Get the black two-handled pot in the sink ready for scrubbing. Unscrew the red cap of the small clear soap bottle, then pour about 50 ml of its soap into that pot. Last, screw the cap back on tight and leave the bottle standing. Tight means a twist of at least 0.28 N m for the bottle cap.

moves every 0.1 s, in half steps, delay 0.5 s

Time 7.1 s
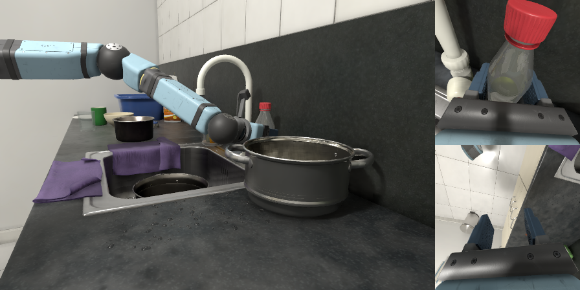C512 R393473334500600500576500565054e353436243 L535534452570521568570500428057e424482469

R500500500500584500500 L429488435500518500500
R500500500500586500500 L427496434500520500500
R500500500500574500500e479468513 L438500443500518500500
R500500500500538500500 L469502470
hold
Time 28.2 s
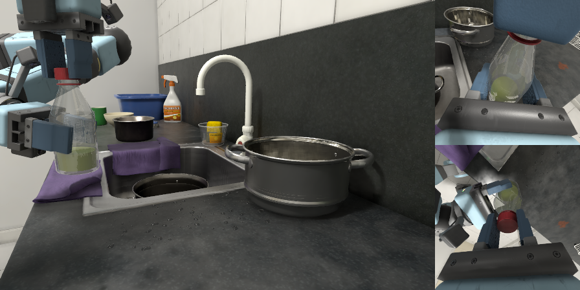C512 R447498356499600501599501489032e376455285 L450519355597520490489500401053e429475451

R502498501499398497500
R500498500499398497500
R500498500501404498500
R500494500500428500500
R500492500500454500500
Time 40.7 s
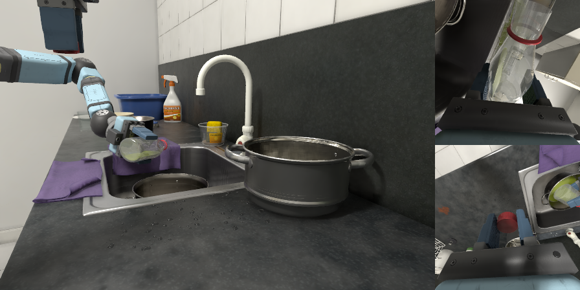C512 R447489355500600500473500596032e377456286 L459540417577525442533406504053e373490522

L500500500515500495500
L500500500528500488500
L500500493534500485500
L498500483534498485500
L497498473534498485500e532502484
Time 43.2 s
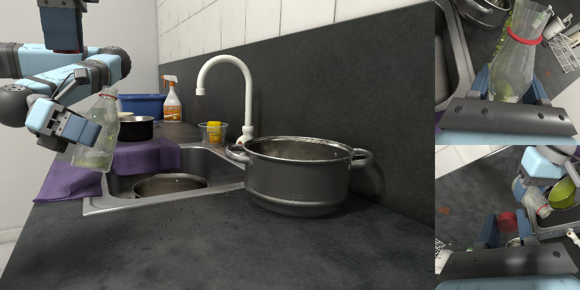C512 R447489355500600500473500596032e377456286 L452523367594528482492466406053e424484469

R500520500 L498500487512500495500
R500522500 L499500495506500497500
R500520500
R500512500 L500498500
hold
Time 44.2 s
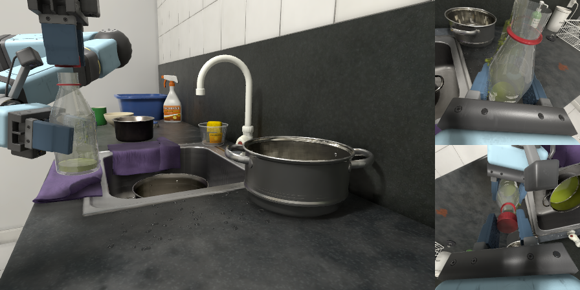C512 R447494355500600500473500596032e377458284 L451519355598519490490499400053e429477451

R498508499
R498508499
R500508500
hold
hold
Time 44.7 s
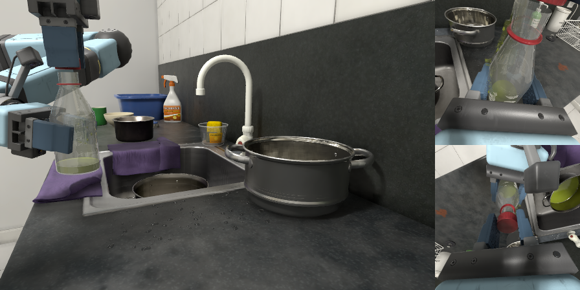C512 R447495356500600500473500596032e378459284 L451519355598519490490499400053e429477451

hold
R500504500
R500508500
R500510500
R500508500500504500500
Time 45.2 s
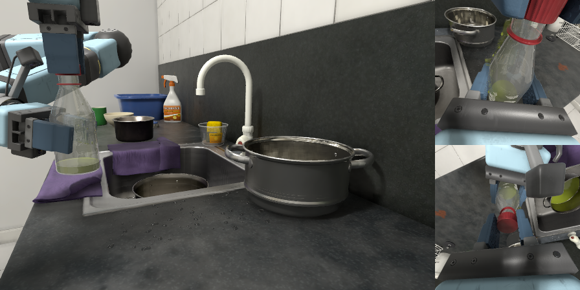C512 R447496355500600500473500596032e378460284 L451519355598519490490499400053e429477451

R500504500501516498500
R500504500501536498500
R500504500500568500500
R500504500500594500500
R499504502501604498500
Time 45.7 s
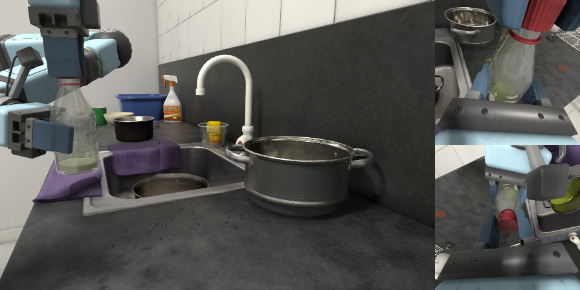C512 R447498355500600500474500596032e378460284 L451520355598519490490500400052e429477451

R500504500501606498500
R500504500501608498500
R500504500501608498500
R500504500501608498500e496484502
R500504500501608498500
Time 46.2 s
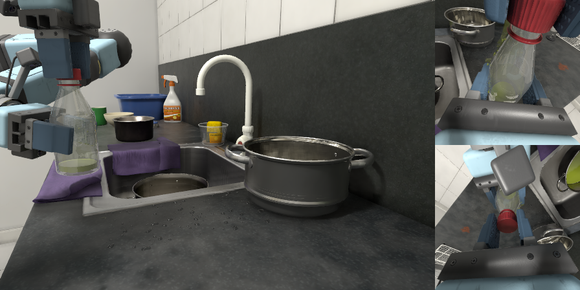C512 R447498355500600500522501598032e378459284 L451520355598519490490500401053e429477451

R500504500500608500500
R500504500500608500500
R500504500498608499500
R500504500498608499500
R500504500498608499500e493478508
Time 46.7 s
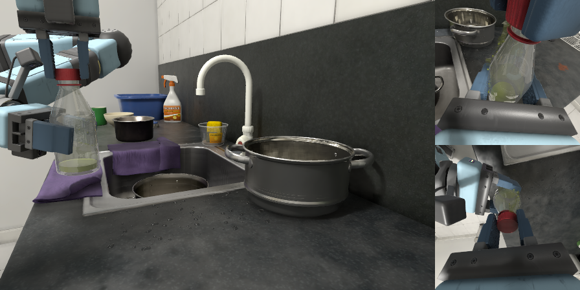C512 R447498355500600500597500523032e376455285 L451520355598519490490500401052e429478451

R500504500498608499500
R500504500498608499500
R500506500498608499500
R500506500498608499500
R498504499498608499500
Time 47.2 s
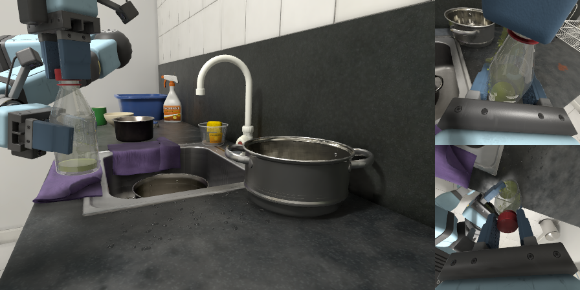C512 R447498356499600500577501436032e376452286 L451520355598519490490499401052e429478451

R498504499500608500500
R498504499500608500500e494476515
R500504500499608502500
R499504502499604502500
R499504502499588502500
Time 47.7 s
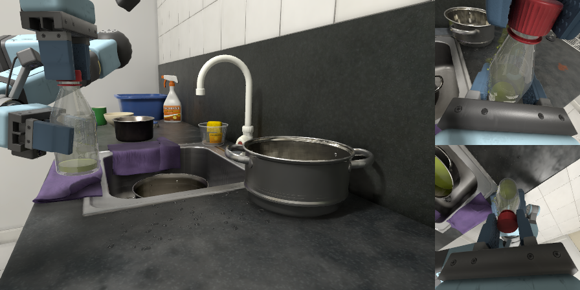C512 R447498356500600501486501401032e374447287 L451520355598519490490499401053e429478452

R500504500500570500500
R500504500500554500500
R500504500500540500500
R500504500500526500500
hold
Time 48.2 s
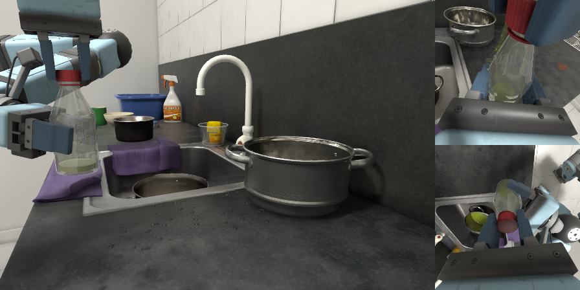C512 R447499355500600501409500459032e372441290 L451520355597520489489499401053e429477452

hold
R500504500500508500529
hold
hold
hold
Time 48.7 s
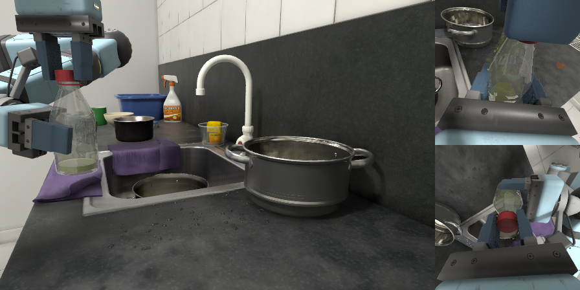C512 R447499355500600500400500499032e371439292 L451520355597519487487500401053e429477453

R500496500
R499478502
R497460501
R492446498
R483440493 L501500503
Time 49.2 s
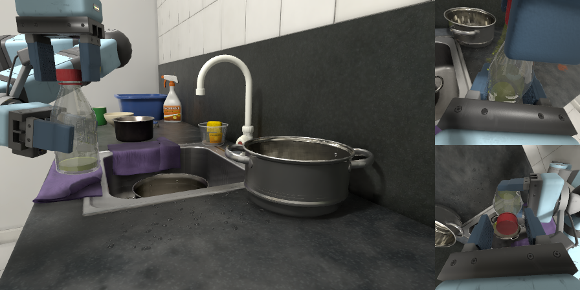C512 R447499355500600500400500501061e371439292 L451519355598519490490499400053e429477451

R468446488 L506500510500498500500
R456458484 L514500520500494500500
R453468482e469456466 L530498540500490500500
R456476484 L544498560500486500500
R468484491 L552500577500482500500
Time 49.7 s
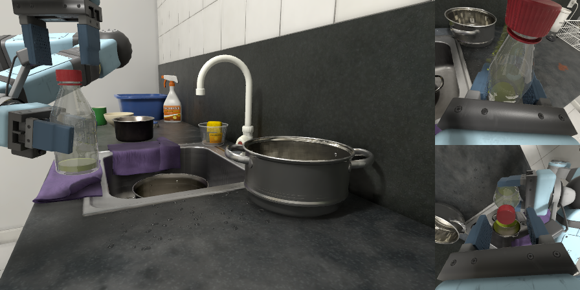C512 R446491355500600500400500502061e369436292 L451519355598519490490499400053e429477451

R481490496 L559500585500480500500e478498561
R493496496 L561500589500480500500e475496562
L560500588502480501500e476496553
L560498588500478500500e476498553
L560498588500478500500e476502549
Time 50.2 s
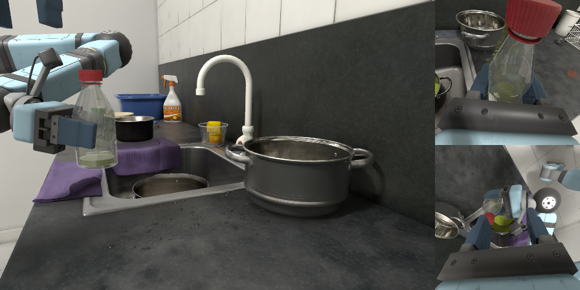C512 R435480351500600500400500502061e361425284 L457519364598519497497499400053e427477459

L561500586500480500500e477502542
L563498586500480500500e481500533
L566500581500480500500
L568500577500480500500
L574500571500482500500
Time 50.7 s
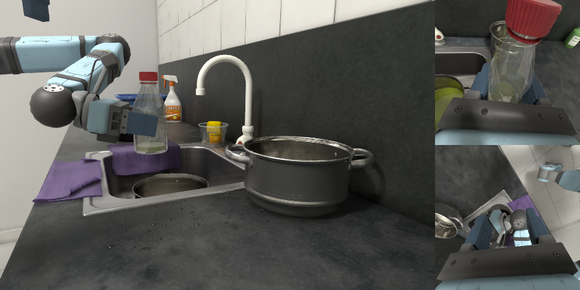C512 R433479350500600500400500502061e360423282 L474519388597520516517499401053e420477475

L581500568500482500500
L583502565500482500500e506498490
L582502562500482500500
L580502561500484500500
L578508557500486500500
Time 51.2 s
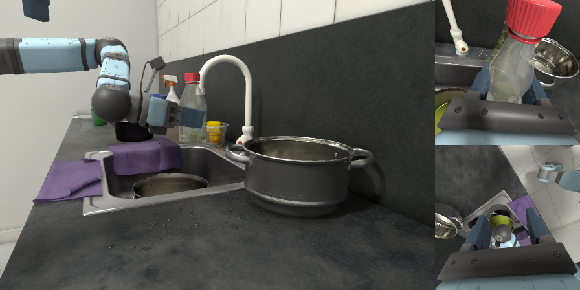C512 R433479350500600500400500502061e360423282 L494519414591520537537499407053e415478484

L571518553500488500500
R500500500 L565530547500492500500
L561538543500494500500e518518469
L556544540500496500500e515518470
L548546533500498500500
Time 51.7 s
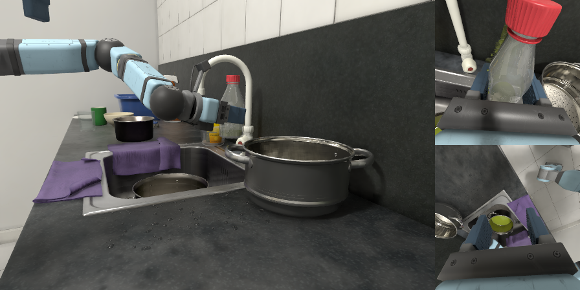C512 R433479350500600500400500502061e360423283 L517520432584520551552500415053e418480480

L541550529500498500500
L532552521
L521550512
L511542504
L506532501
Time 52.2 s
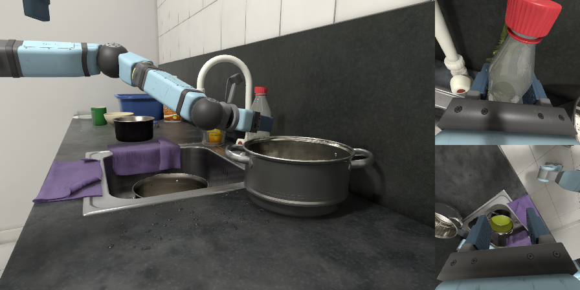C512 R433479350500600500400500502061e360423283 L533528444580520557558500419053e421484474

L503520499
L501510498
L500504500
hold
hold
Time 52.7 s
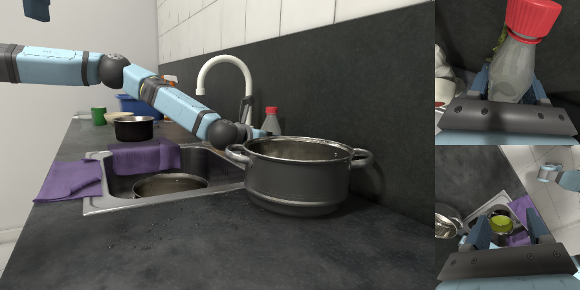C512 R433479350500600500400500502061e360423283 L541542450579520558559500419053e424492467

L500504500500500500527
hold
hold
hold
L498498499
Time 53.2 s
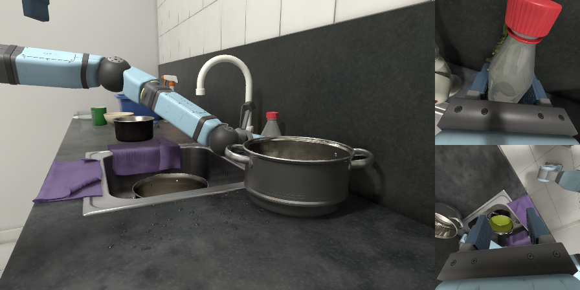C512 R433479350500600500400500502061e360423282 L541544450579520558559499419053e424494466

L492490493
L482484487
L469472477
L458460469e493470524
L451450465e492462525
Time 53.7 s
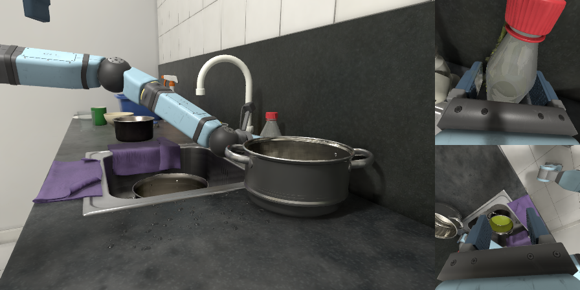C512 R433479350500600500400500502061e360423283 L541545450579520558559499419080e424494466

L450444464
L448438462
L449432461
L452436463
L458444469
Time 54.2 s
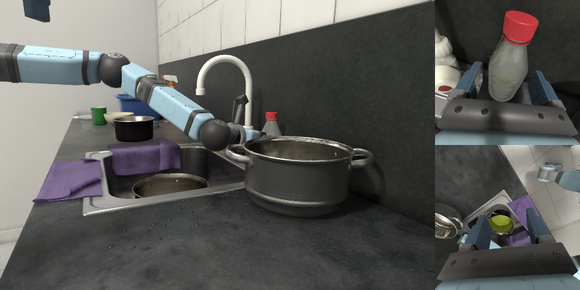C512 R433479350500600500400500502061e360423283 L535539445579520558559499419080e423490471

L471462478
L484478488
L493490496
hold
hold
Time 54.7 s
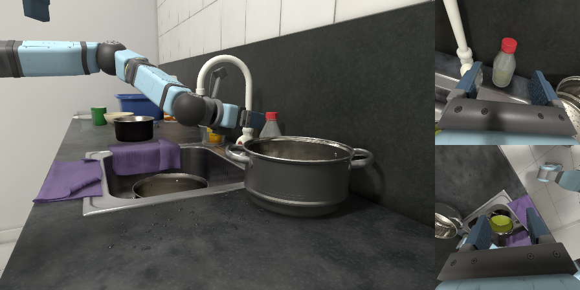C512 R433479350500600500400500502061e360424283 L519520434579520558559500419080e419480478

hold
hold
hold
hold
hold
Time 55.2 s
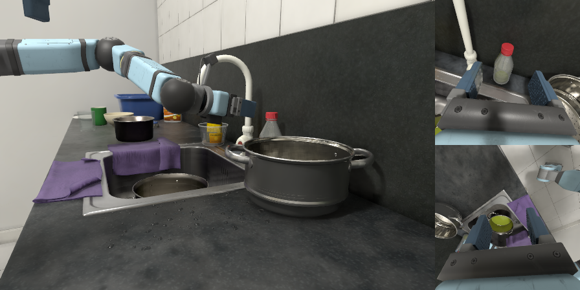C512 R433479350500600500400500502061e360424283 L516516431579520558559500419080e418478479

hold
hold
hold
hold
hold
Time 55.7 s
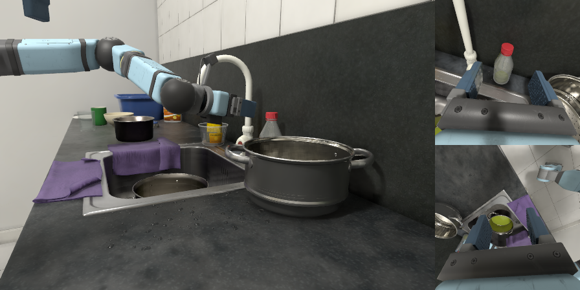C512 R433479350500600500400500502061e360424283 L516516431579520558559500419080e419478479

hold
hold
hold
hold
hold
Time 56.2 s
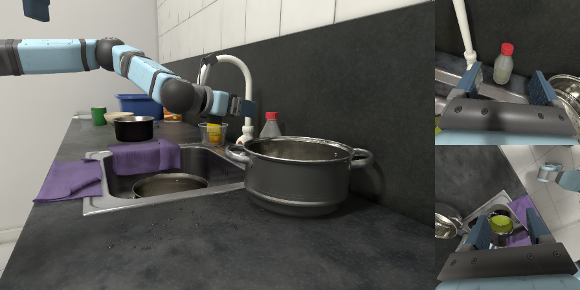C512 R433479350500600500400500502061e360424283 L516516431579520558559500419080e419479479

hold
hold
hold
hold
hold
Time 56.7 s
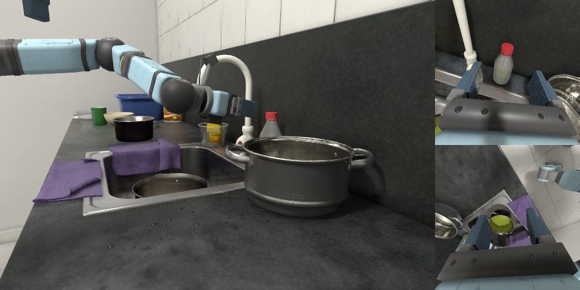C512 R433479350500600500400500502061e360424283 L516516431579520558559500419080e419478479

done
